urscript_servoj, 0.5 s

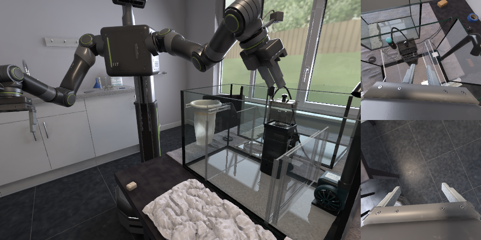R joints 34 14 88 22 -100 165, 632 -237 964, 33 14 -93, 44 -90 2, 110. L joints 56 45 47 -8 -110 82, 579 646 1119, -23 55 -81, 92 38 0, 30. Torso joints 797. Camera 1115 453 1177, -94 -15 -31, -15 99 -3
servoj([0.5906, 0.2475, 1.5395, 0.3838, -1.7492, 2.8715]) # right
rq_move(0) # right
servoj([0.9851, 0.7804, 0.8202, -0.1314, -1.9221, 1.4321]) # left
rq_move(186) # left
set_torso([0.797])

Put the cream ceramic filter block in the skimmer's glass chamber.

servoj([0.5900, 0.2473, 1.5411, 0.3837, -1.7500, 2.8720]) # right
servoj([1.0029, 0.6086, 1.0163, -0.1953, -1.9342, 1.2230]) # left
rq_move(103) # left
